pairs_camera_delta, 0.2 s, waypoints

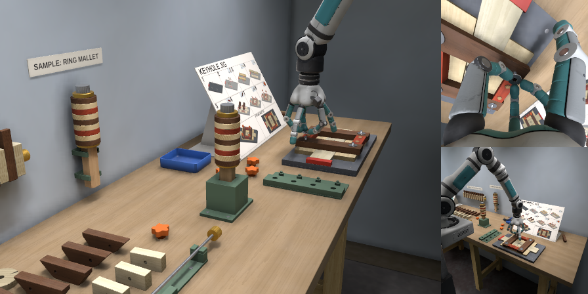R 258 -43 1366, 1 95 32, -64 -24 73, 19, tips 0 -18 133, 93 -30 143, 11 14 132, -10 14 133, -93 -30 143. Base. Camera 1309, -1 -95 -32

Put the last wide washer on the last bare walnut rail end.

position x=+0 y=+3 z=+0 grip=-15 thumb thumb_x=+0 thumb_y=+3 thumb_z=-2 index index_x=+0 index_y=+0 index_z=+0 middle middle_x=-1 middle_y=-2 middle_z=-2 ring ring_x=+2 ring_y=-3 ring_z=-2 little little_x=-1 little_y=+0 little_z=+0 | base forward=+0 left=+0 turn_left=+0.0
